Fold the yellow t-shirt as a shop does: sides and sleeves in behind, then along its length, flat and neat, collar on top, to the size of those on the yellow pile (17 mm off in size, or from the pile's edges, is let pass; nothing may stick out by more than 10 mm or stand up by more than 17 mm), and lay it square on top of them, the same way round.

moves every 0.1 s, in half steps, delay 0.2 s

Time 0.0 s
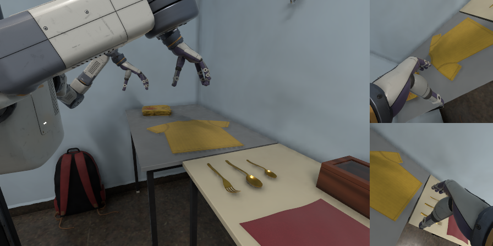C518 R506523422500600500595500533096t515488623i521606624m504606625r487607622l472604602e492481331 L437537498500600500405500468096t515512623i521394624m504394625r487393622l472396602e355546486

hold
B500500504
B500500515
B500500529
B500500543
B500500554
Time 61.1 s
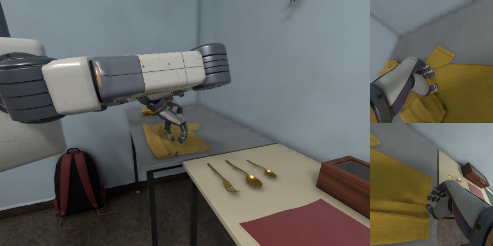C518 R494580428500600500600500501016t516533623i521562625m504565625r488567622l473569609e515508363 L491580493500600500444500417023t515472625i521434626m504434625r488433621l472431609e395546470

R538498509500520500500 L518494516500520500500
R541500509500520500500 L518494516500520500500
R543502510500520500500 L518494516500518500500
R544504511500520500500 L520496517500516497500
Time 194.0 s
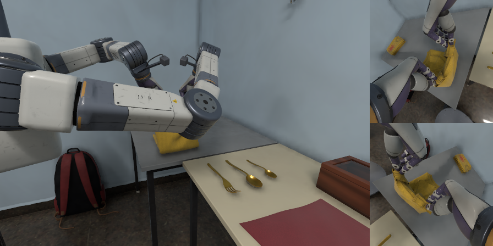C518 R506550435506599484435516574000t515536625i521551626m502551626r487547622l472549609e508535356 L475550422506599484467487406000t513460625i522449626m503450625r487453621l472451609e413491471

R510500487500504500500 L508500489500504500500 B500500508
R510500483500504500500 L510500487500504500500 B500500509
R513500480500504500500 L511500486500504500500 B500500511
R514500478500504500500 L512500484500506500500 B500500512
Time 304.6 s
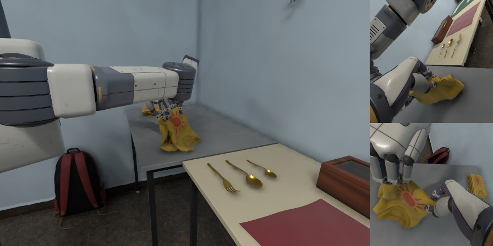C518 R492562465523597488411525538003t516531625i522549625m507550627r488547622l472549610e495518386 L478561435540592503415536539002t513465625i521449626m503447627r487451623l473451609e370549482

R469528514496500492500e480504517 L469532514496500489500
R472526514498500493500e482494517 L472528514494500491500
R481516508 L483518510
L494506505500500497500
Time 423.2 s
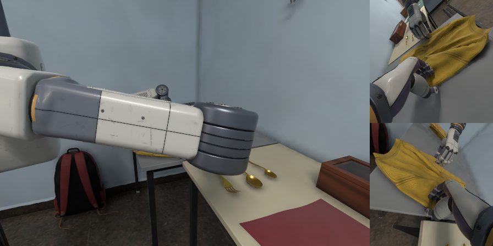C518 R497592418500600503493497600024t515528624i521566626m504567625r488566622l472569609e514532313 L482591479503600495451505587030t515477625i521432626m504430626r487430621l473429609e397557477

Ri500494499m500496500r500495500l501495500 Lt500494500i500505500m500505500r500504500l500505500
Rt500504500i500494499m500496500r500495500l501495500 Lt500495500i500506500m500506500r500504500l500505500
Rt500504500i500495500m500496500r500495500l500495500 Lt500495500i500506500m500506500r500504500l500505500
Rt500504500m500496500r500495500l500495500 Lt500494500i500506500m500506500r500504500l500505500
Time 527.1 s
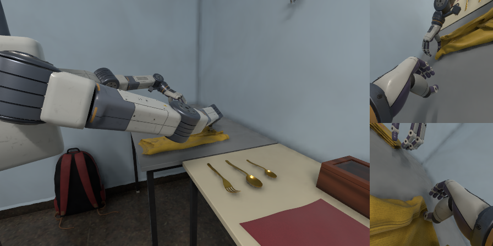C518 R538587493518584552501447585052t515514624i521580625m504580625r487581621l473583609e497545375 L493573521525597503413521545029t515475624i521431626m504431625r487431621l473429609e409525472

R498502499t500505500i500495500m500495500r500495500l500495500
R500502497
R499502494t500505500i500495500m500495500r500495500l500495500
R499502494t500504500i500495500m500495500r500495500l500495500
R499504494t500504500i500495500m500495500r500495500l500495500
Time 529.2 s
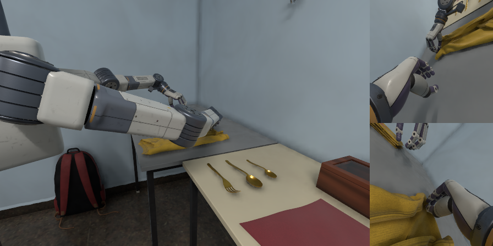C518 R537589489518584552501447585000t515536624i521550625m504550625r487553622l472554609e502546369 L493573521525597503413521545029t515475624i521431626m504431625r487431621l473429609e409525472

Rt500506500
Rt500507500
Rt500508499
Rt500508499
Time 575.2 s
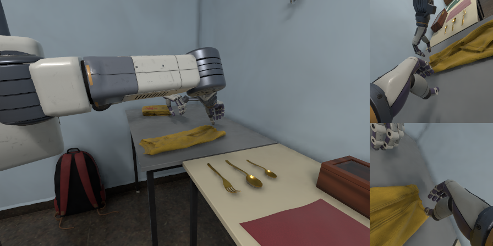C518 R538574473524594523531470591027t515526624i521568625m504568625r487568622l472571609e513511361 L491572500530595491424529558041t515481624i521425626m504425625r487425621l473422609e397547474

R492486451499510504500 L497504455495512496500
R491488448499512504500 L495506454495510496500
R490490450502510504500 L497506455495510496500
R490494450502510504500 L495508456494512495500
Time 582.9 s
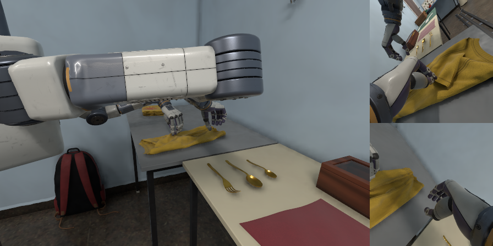C518 R531569437519596520556472578027t515526624i521568625m504568625r487568622l472571609e521509328 L488586460518597485447522582000t513451623i522449626m502453625r487453621l472451609e395562466

L491504508494498495500
L493504510494498495500
L494506508494498495500
L492508507494498498500
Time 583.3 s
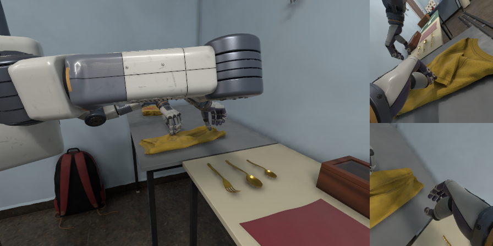C518 R531569437519596521556472578027t515526624i521568625m504568625r487568622l472571609e521509328 L486586462521596481446527580000t513451623i523449626m502453625r487453621l472451609e392564466

L494508505494498498500
L495506504495498496500
L496508502495498496500
L496508502495500496500
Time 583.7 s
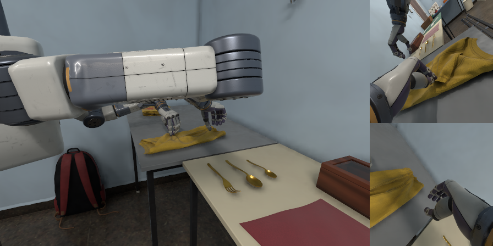C518 R531569437519596520556472578027t515526624i521568625m504568625r487568622l472571609e521509328 L485588463524595478446532578000t513451623i523449626m502453625r487453621l472451609e390566466

L499504502
hold
hold
hold
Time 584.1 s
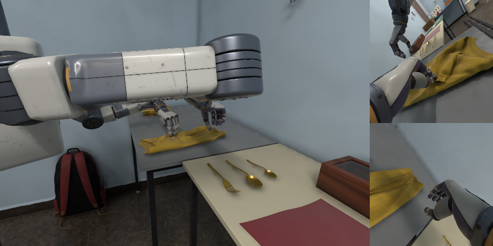C518 R531569437519596520556472578027t515526624i521568625m504568625r487568622l472571609e521509328 L485589463525594476446534577000t513451623i523449626m502453625r487453621l472451609e389567465

hold
Lt505476488i497517493m503507496r500499500l500499500
L500498500t504491495i498507496m502499498r499492501l498494501
L499496502t503512501i500491500m500485501r499485501l499485501
Lt502524501i500485500m500482499r500481501l500480500
L499498502t503526502i499484500m500486500r501488500l501484500
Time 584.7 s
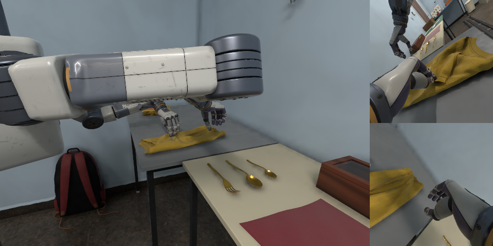C518 R531569437519596520556472578027t515526624i521568625m504568625r487568622l472571609e521509328 L485588463525594476446534577000t513451622i522447626m504449625r487446622l471445610e389566465

L499498502t502521501i499487499m501490500r501492499l501491499
L500496503t500507500i499495499m500495500r500496499
L500496503500498500500
R500502503 L499492502500494500500t499499500r500498500
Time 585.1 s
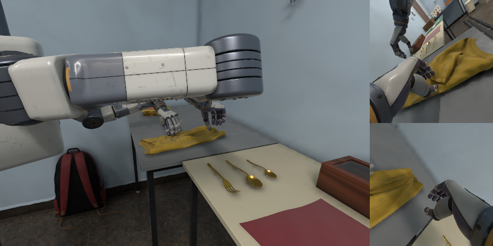C518 R531569437519596520556472578027t515526624i521568625m504568625r487568622l472571609e521509328 L484588464525594476446534577030t516477624i521431625m504432625r487433622l472429609e389566466

R501502506503500500500 L498490503500490500500t500499500
R501502508 L498486509498488499500
R503502510503500500500 L500482510498486499500
R502502511504498498500 L503480512498484499500
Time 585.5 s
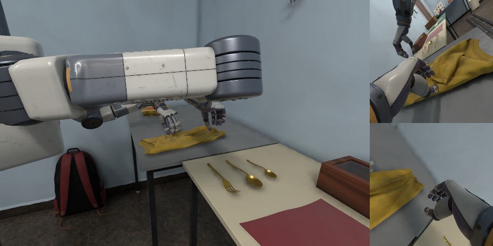C518 R531569438519596522556471577027t515526624i521568625m504568625r487568622l472571609e521509329 L484585465527593477442535573030t515476624i521431625m504431625r487431621l472429609e387567466

R502502511 L504480515498482499500
R503502512504500498500 L505480516498480499500
R504504515504500498500 L507480520497478498500
R501504516504500498500 L510478523498478496500
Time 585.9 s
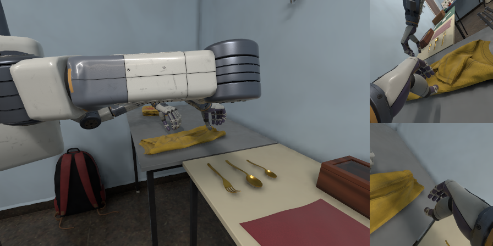C518 R532569441520595524555469577027t515526624i521568625m504568625r487568622l472571609e521510330 L485581467530593479434536566030t515476624i521431625m504431625r487431621l472429609e385567467

R501504516504500498500 L513478525500478497500
R504502515504498498500 L518480526498478499500
R504504515504498498500 L519482527497478498500
R504504515505500496500 L522482527497476498500
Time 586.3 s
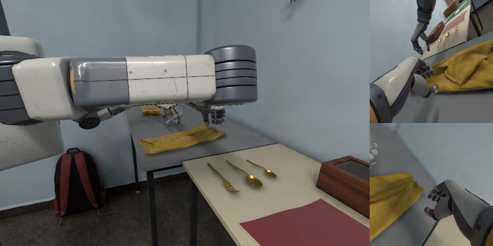C518 R532570444521594527555466576027t515526624i521568625m504568625r487568622l472571609e521512333 L488576473535592484424538552030t515476624i521431625m504431625r487431621l472429609e383567468

R504504515505500496500 L524484528498476499500
R504502515504500498500e499504512 L524488528500478497500
R504504515504500498500e499504512 L527490528498478496500
R502504514504498498500e500506507 L528492526497478498500
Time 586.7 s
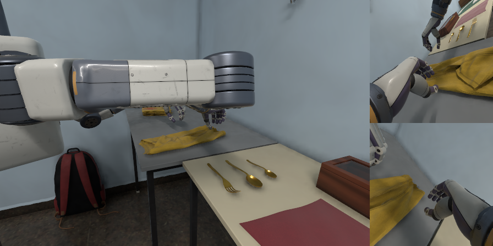C518 R533571448523593530554462575027t515526624i521568625m504568625r487568622l472571609e520514335 L493573480539591489417540537030t515476624i521431625m504431625r487431621l472429609e385566468

R502504514504498498500e500508507 L526494525498478499500
R503502512504500498500e500504510 L526496522500480497500
R503502512504500498500e497508510 L527500521500482497500
R503500512504500498500 L527500518498482499500
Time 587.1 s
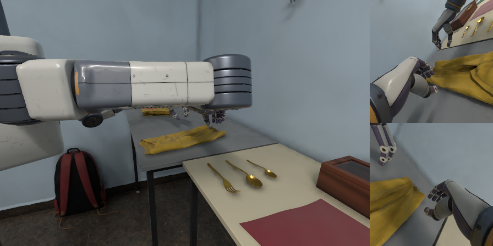C518 R533572451524591533552459575027t515526624i521568625m504568625r487568622l472571609e520515336 L498572485542591493413542525030t515476624i521431625m504431625r487431621l472429609e387565468

R502502511503500500500 L524502515498484499500
R501504508503498500500 L520502513501486498500
R501502508 L518504509501488498500
R501500506503500500500 L512502504
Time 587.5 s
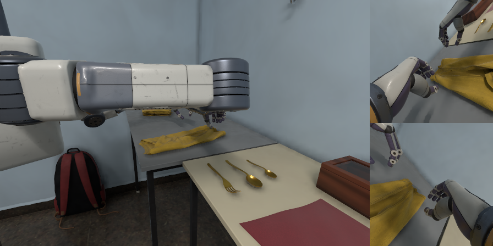C518 R534572454525590535552457574027t515526624i521568625m504568625r487568622l472571609e520517338 L504572489544590498411543512030t515476624i521431625m504431625r487431621l472429609e391565466

hold
hold
hold
hold
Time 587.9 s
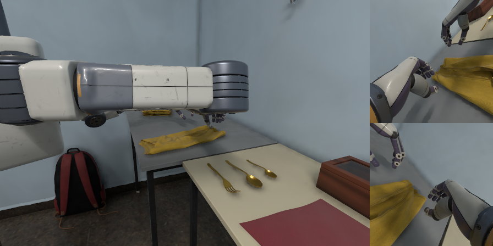C518 R534572454525590536552456573027t515526624i521568625m504568625r487568622l472571609e520518339 L506572489544590499411544510030t515476624i521431625m504431625r487431621l472429609e392565466

Lt515495500i501488501m500495502r500499500
Lt540475492i503462497m500477504r499488502l499495500
Lt550455477i505439483m500443496r497460499l494480498
Lt537441461i505445476m500430482r496444490l490464490
Lt503440455i503465477m501443475r496439474l490459480
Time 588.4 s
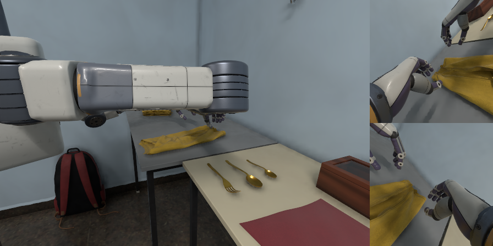C518 R534572454525590536552456573027t515526624i521568625m504568625r487568622l472571609e520518339 L506572490544590499411544510040t553456618i523395623m504406630r486416624l471422609e392565466

Lt493462469i502483485m501473482l494469480
Lt486480485i501492492m501490491
Lt492494497m500495494l499493493
Ri500501500 Lt494498501
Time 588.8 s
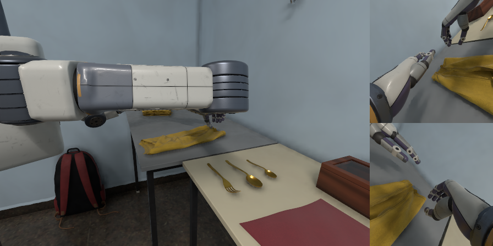C518 R534572454525590536552456573027t515526624i521568625m504568625r487568622l472571609e520518339 L506572490544590499411544510029t561398574i527358598m505351606r482356599l461380588e392565466

Rt515505500i500510501m500505502r500501500 Lt497499501
Rt539525492i502535498m500524504r499512502l499504500 Lt501500500m500499499
Rt550544477i504559484m500558497r497541499l494520498 Lt501500499
Rt537558461i505559475m500570482r496559488l490536490 Lt501500500
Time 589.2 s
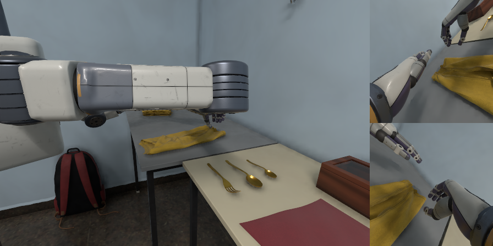C518 R534572454525590536552456573031t531531624i521580627m504575628r487571622l472571609e520518339 L506572490544590499411544510029t556396575i527357597m504347602r482356598l460377586e392565466

Rt504559455m501559472r496561474l490543480 Lt499500500
Rt490539469l494531480
Ri501508492m501512489l498516486 Lt501500500
Rt492505499r500505495l499507492 Lt499499500
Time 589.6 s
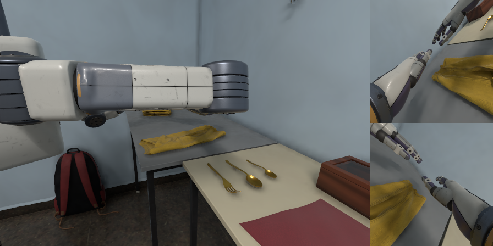C518 R534572454525590536552456573030t564599577i526638602m504649605r482640603l461616593e520518339 L506572490544590499411544510030t557397574i527357597m504347602r482356598l460377586e392565466

R500502500i500504496m500502499r500502498 L502502501t499499500
R502508501 L504508501498498499500t501500500
R503516502t499501500 L509516502498496499500t498500500
R505522506 L512524501500494500500t499500500
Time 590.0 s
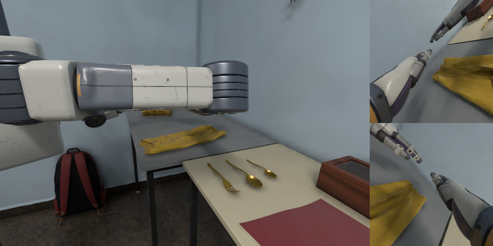C518 R534573454525590536552456573030t556603575i527643597m505654602r482645597l460623585e520518339 L506573490544590499411544509029t556396574i527357597m504347602r482356598l460377586e392565465

R505526506501500498500t500500499 L513526502500494500500t496499500
R507528508t496502499 L514528501498494499500t498499500
R507532508t500500499 L516530502498494499500t496498500
R507532510501500498500t495502500e496516512 L518532503498492499500t498499500
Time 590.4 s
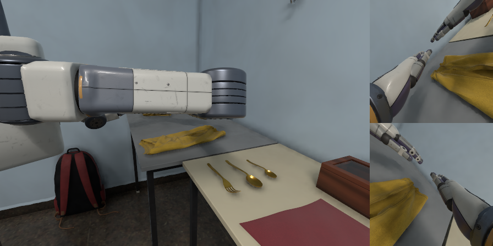C518 R535578456525590537551455573030t556603575i527643597m505654602r482645597l460623585e519522340 L509578490545589500411545505029t555396574i527357597m504347602r482356598l460377586e393566463

R507534510t501499500 L518534503498492499500t500500501
R508534509501500498500 L519536502500492497500t501500500
R508534509503500500500 L519536502501492498500t502501500
R508536509 L519534502500492500500t499500500
